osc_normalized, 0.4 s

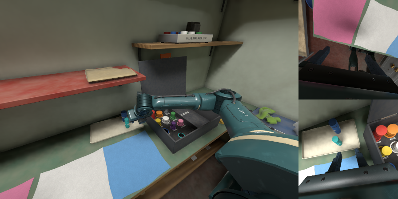R 524 -242 107, 56 -8 -82, -13 -99 0, 41. L 330 269 210, 0 0 -100, 0 -100 0, 110. Base. Head -33 30. Camera 105 -49 497, 73 -47 -50, -55 -84 0

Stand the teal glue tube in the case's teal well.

[0.279, 0.171, -0.074, 0.000, 0.000, 0.000, 0.26, 0.000, 0.000, 0.000, 0.000, 0.000, 0.000, -1.00, 0.000, 0.000, 0.000, 0.000, 0.000]
